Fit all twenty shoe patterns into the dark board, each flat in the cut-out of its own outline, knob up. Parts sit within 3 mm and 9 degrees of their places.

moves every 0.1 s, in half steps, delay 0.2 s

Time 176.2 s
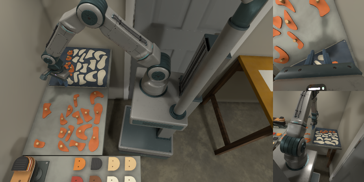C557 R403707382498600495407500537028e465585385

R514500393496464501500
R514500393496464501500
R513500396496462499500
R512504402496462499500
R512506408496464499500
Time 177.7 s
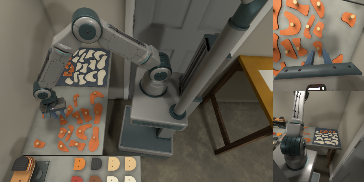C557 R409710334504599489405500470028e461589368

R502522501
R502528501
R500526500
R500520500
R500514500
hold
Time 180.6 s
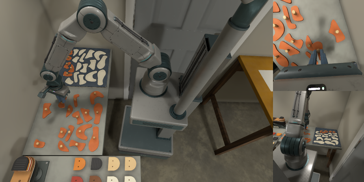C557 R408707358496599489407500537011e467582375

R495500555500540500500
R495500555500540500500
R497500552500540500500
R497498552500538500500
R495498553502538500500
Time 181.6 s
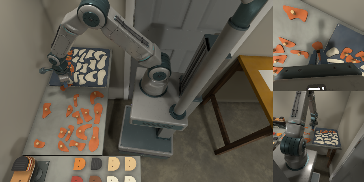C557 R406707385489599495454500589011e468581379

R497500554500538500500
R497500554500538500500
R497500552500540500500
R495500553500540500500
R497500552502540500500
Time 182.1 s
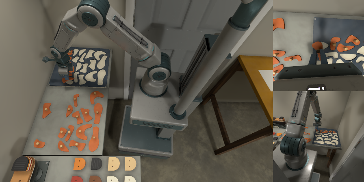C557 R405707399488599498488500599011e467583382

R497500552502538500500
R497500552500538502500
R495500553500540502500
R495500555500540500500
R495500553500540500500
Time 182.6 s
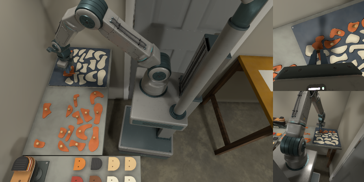C557 R404707412488599503523500597011e464585383

R497500552500540500500
R497500552500540500500
R497500552500538500500
R497500554502538500500
R497498554502540500500
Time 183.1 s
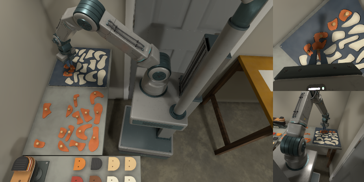C557 R403707426490599507557500582011e461589385

R497500552500540500500e482526503
R497502552500540502500
R497502552500538500500
R495500553500538500500
R495498553500540500500
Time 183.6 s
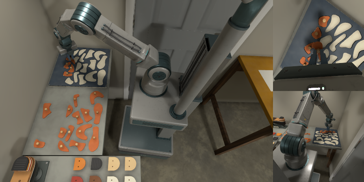C557 R402707440493599510582500557011e457595386

R496500550500540500500
R496500550500540500500
R497500554502540501500
R497500552502538501500
R496502549500538500500
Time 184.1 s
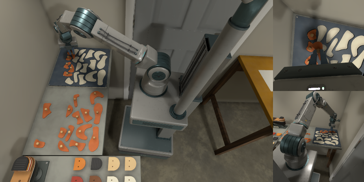C557 R401707455497599512598500521011e453605392

R497504546500538500500
R497506538500536500500
R498506525500532500500
R500506515500524500500
R500508506500514500500
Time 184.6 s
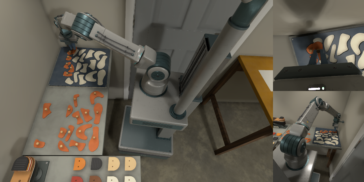C557 R400707466501599513600500491011e451612397

R499504502500506502500
hold
R500502500500500500500
hold
hold
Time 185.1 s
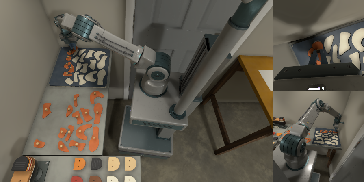C557 R400709468502599512598501479011e450615399

hold
hold
R502510500
R502522501
R502528501500502500500
R500526500
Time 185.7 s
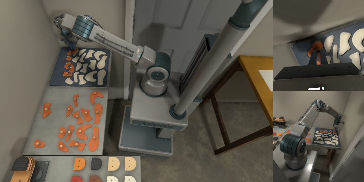C557 R400710468502599512598500479011e450616399

R500520500
R500514500500500500517
hold
hold
hold
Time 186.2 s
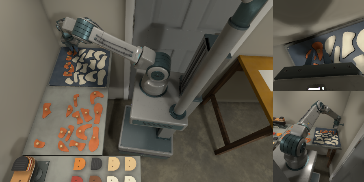C557 R400716468503599512598500478028e449619400

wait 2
R500486500
R501470498500498500500
R499460490500490500500
R498462478502482500500
R497474455502472500500
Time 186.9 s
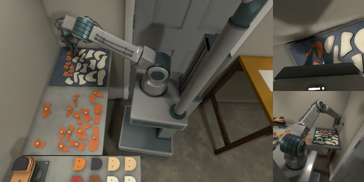C557 R400711467502599512598500481028e450616399

R495486431502464500500e506460443
R495494408504462499500
R493498392504462499500
R494498386502460500500
R494498386502460501500
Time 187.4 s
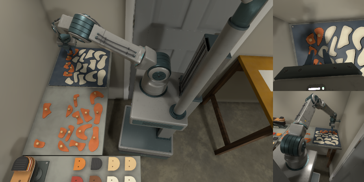C557 R399707448498599515599500511028e452605384

R492500387502460501500
R491500385504460501500
R492500387502462500500
R494500386502462500500
R494498388502462501500
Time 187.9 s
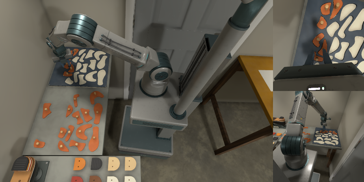C557 R397707422492598516591500542028e456597371

R494500386502460501500
R492500387502460501500
R492500387502460501500e522488449
R492498387500462502500e523490451
R494500386500462502500
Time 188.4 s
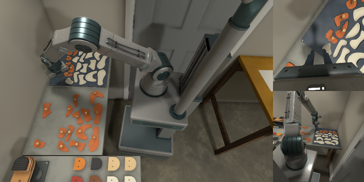C557 R395707392486598515570500571028e462591358

R492500387501460504500
R492500387501460504500
R494500386500460502500
R494500386500460502500
R492500387501462504500
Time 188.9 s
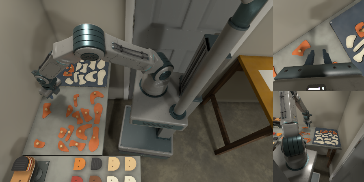C557 R393707363479597510541500591028e467589346

R493500384501462504500
R493500384500460502500
R494500386499460502500
R492500388499460502500
R492500388499460504500
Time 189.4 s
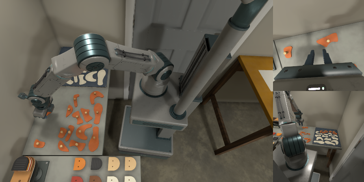C557 R391707333475597502507499600028e470591337

R493502392499462504500
R493506401499462502500
R494510421499464502500
R496510443499468502500
R498510468499478502500
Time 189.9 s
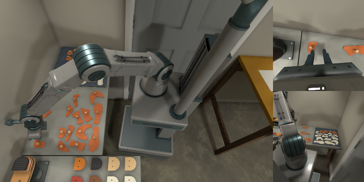C557 R389708305473596493472500596028e470596331

R500508484499486502500
R500506494498492500500e498504499
Re500502498
hold
hold
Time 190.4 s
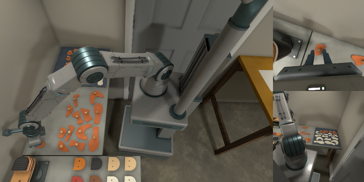C557 R389710299473596488458500591028e468599331

hold
R500510502
R500522502
R500528502
R500526500
R500518500
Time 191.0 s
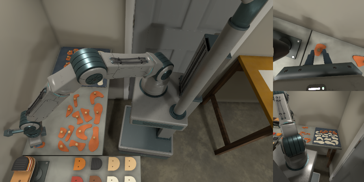C557 R389713299473596487458500591028e467600331

R500512502
hold
R500502500
R500500500
R500500500500500500472
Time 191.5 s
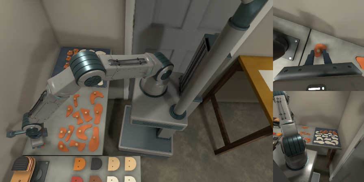C557 R389716299473596487458500591028e466603330

hold
hold
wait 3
R500482500
R500464502
R502452510500502500500
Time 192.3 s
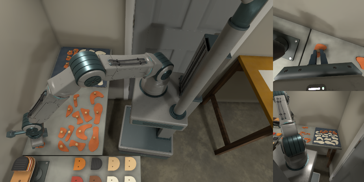C557 R389717299473596487458500591011e466603330

R504456524500506500500
R506470548500508500500
R510484572502510500500
R514494595502512500500
R517498609500512500500
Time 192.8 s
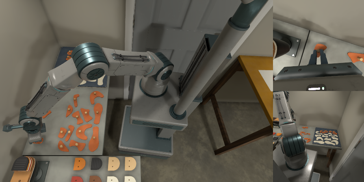C557 R390707304473595488461500592011e469595333

R519500617500512500500
R518500619500512500500
R518500619500514498500
R518500619500514498500
R518498619500512500500
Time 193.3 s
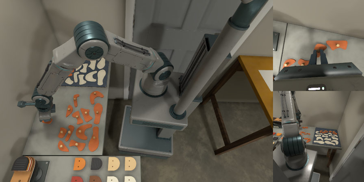C557 R394706335471595492472500596011e469585351

R519500617500512500500
R518500617502512500500
R518500617502512500500
R518498617500512500500
R518500617500512500500
